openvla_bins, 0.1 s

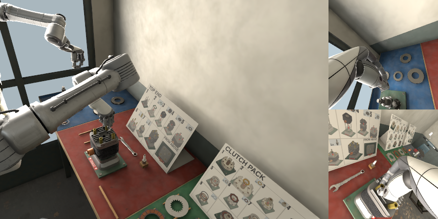R -276 76 1081, -11 81 58, 87 36 -35, 0, tips 17 38 134, 17 62 135, 7 48 72, -11 44 64. L -480 -237 1261, -11 81 58, -40 49 -77, 0, tips 19 -44 122, 20 -57 124, 7 -47 74, -11 -45 65. Base. Camera 1757, 11 -81 -58

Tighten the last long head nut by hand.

128 128 128 123 160 151 0 128 128 128 128 128 128 128 128 127 128 128 128 128 128 128 128 128 128 0 128 128 128 128 128 128 128 128 128 128 128 128 128 128 128
